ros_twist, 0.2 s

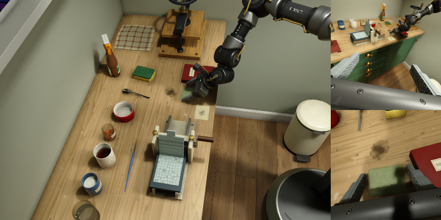R 414 -683 19, 46 -55 -70, -75 -66 3, 85. L 445 73 331, 8 -92 -39, -100 -7 -4, 110. Camera 924 24 1068, -28 -52 -81, -83 55 -7

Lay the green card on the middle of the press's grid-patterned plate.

right_twist: {linear: {x: 0.076, y: -0.065, z: 0.021}, angular: {x: 0.12, y: -0.03, z: 0.15}}
right_gripper: {position: 0.045}
left_twist: {linear: {x: 0.000, y: -0.002, z: 0.000}, angular: {x: 0.00, y: 0.00, z: 0.00}}
left_gripper: {position: 0.110}
